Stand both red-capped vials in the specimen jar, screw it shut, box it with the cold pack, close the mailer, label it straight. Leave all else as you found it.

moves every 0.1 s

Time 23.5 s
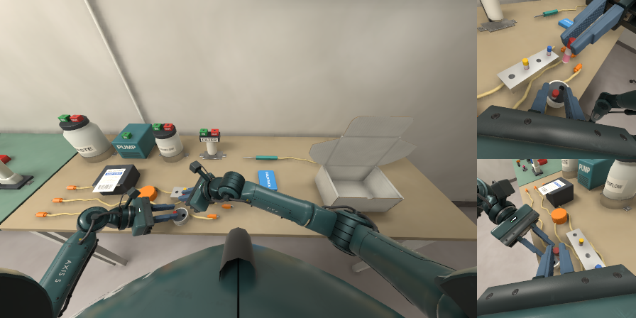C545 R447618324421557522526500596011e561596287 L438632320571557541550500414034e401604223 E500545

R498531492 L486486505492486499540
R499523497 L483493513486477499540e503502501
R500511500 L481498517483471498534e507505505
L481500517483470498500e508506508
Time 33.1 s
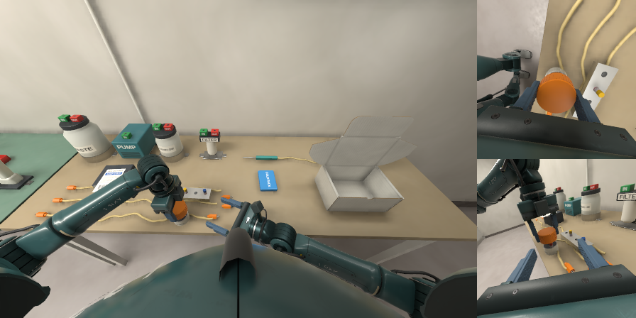C545 R476619313410514542543500590080e591602254 L441632320500600500501500600064e387586269 E500545

L500519500
L500512500
L500505500
hold
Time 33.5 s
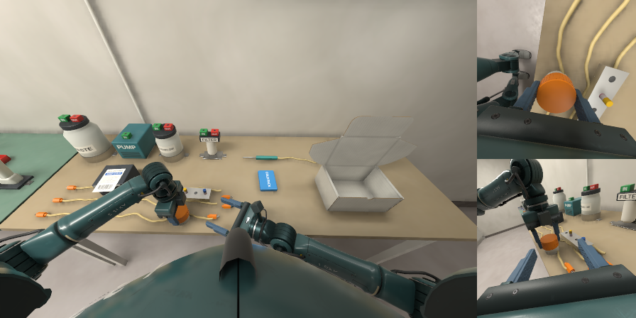C545 R476619313410514542543500590080e591602254 L441638320500600500501500600064e387588268 E500545

L500500500
hold
hold
L500501500
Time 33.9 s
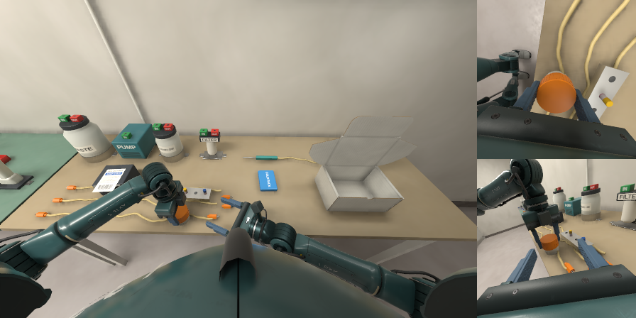C545 R476619313410514542543500590080e591602254 L440638320500600500501500600064e387588267 E500545

L500503500
L500505500500510500500
L500505500500529500500
L500505500500543500500
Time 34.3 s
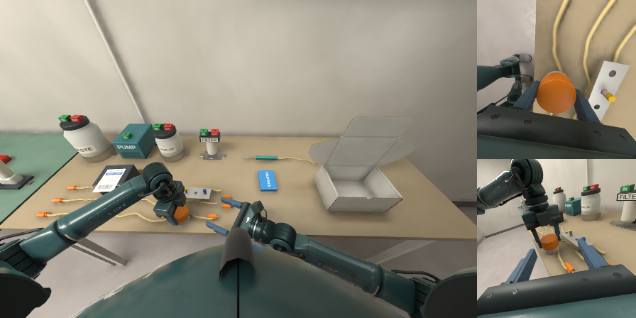C545 R476619313410514542543500590080e591602255 L440638320500600500519500598064e387586269 E500545

L500504500500548500500
R500500501 L500504499500549500500
L500504499500549500500
L500504499500550500500
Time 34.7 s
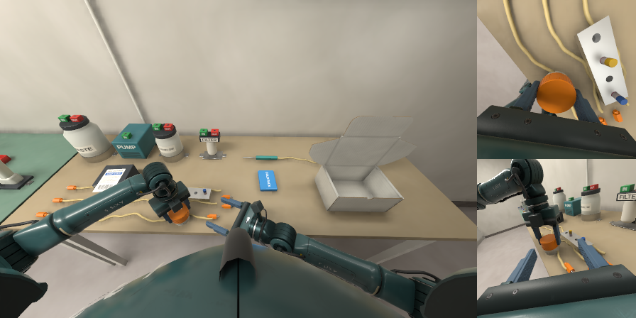C545 R476619313410514542543500590080e591602255 L441638320500600500577500564064e384582271 E500545

L500504499500549500500
L500504499500549500500
L500504499500549500500
L499504499501549500500
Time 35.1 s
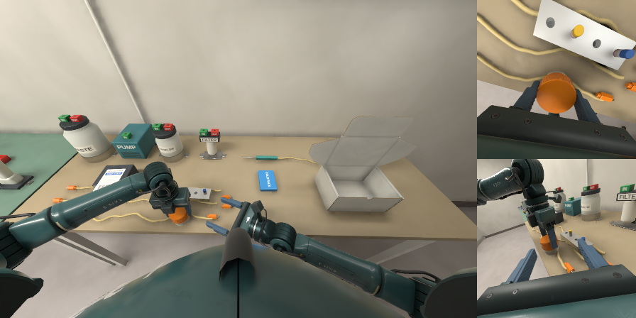C545 R476619313410514542543500590080e591602255 L441638320500600500600500508064e383578274 E500545

L499504499501549500500
L499504499500549500500
L499505499500550500500
L499504499500549500500
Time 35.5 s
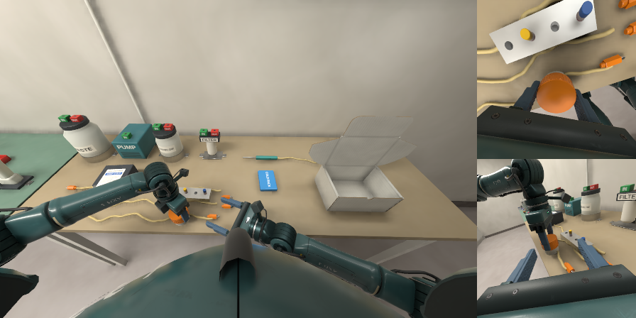C545 R476619313410514542543500590080e591602255 L441638320500600500576500435064e382575275 E500545

L498504499500549500500
L498505499500549500500
L498504499500549500500
L498504499500549500500
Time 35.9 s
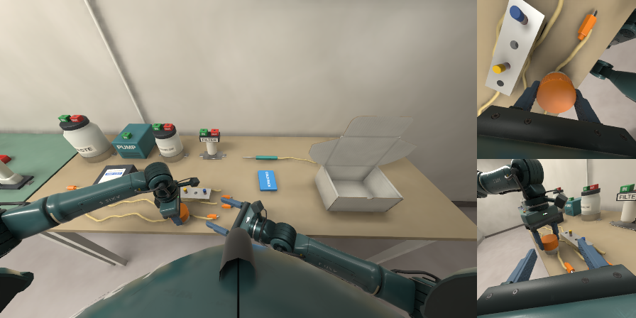C545 R476619313410514542543500590080e591602255 L441638320500600500516500401064e381572277 E500545

L498504500500549500500
L498505500500549500500
L498504500500550500500
L499504500500549499500
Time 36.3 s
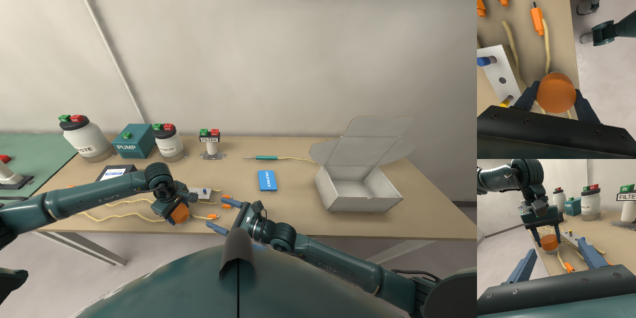C545 R476619313410514542543500590080e591602255 L441638320500600500449500414064e380569279 E500545

L499504500500549499500
L499504500500549500500
L499504500500550500500
L499504500500549500500
